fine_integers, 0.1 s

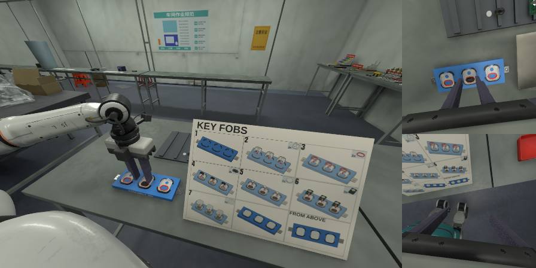R 300 -200 1072, 0 0 -100, 0 -100 0, 128. L 294 381 871, 0 0 -100, 31 -95 0, 39. Base. Camera 145 46 1263, 70 44 -57, 53 -85 0
30015,-20025,107225,-31406,4,-2,12800,29445,38143,87056,31022,4946,25,3914,0,0,0

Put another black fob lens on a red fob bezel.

30030,-20011,107223,-31408,2,1,12800,32484,40679,88269,31166,3941,39,3914,-1,1,-2
